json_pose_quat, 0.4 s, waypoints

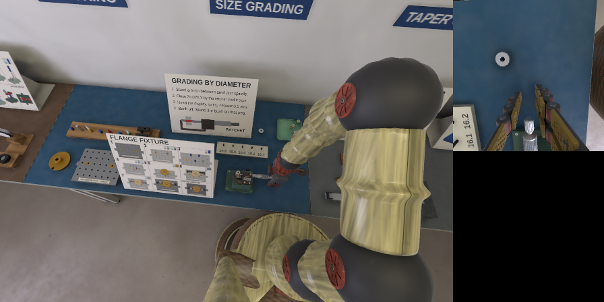R 343 74 36, 1 1 -100, -99 -16 -1, 26. Camera 35 209 937, 40 11 -91, 27 -96 0
{"arm": {"position": [0.343, 0.074, 0.036], "rotation": [0.005, -0.760, 0.649, -0.001], "gripper": 0.026}}

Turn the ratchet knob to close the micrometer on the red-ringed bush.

{"arm": {"position": [0.333, 0.075, 0.044], "rotation": [0.003, -0.760, 0.650, 0.002]}}
